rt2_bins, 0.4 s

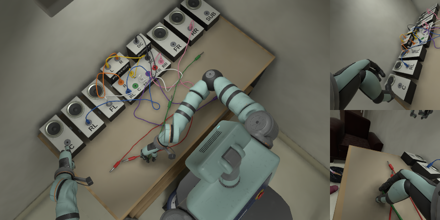R 369 99 22, -24 24 -94, 70 71 0, 13, tips 11 23 106, 17 46 107, 4 49 106. L 557 315 231, 23 -12 -97, -84 47 -26, 12, tips 14 -22 90, 14 -57 91, 6 -37 62. Base. Camera 135 244 1421, 23 -24 -94, -73 -68 0

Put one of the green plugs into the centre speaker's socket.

0 128 128 128 128 128 128 161 127 120 127 128 131 128 128 132 128 128 128 128 128 128 128 216 128 128 128 128 128 128 128 128 128 128 128 128
